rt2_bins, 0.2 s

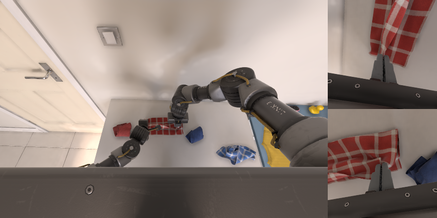R 469 -76 817, 1 0 -100, 1 -100 0, 2. L 463 106 813, 57 -3 -82, -82 -1 -57, 2. Base. Head 0 60. Camera 117 0 1620, 50 0 -87, 0 -100 0

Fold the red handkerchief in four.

0 131 128 143 128 130 128 255 133 128 139 128 137 130 255 128 128 128 128 128
